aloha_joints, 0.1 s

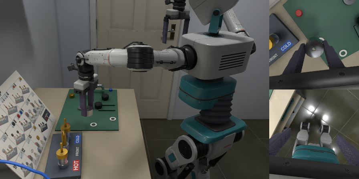R joints 133 6 -86 90 -47 98 -92, 302 40 362, 0 0 -100, 0 -100 0, 128. L joints 60 123 -76 109 102 -74 25, 198 600 101, 1 0 -100, 63 -78 1, 48. Torso joints 332. Base. Camera -692 910 685, 76 -48 -45, -51 -86 6
[1.046, 2.150, -1.322, 1.899, 1.781, -1.290, 0.432, 0.38, 2.313, 0.110, -1.495, 1.566, -0.826, 1.702, -1.604, 1.00, 0.332, 0.000, 0.000, 0.000]

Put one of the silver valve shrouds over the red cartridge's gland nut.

[1.081, 2.238, -1.348, 1.795, 1.827, -1.348, 0.247, 0.34, 2.313, 0.109, -1.496, 1.566, -0.827, 1.702, -1.604, 1.00, 0.332, 0.000, 0.000, 0.000]
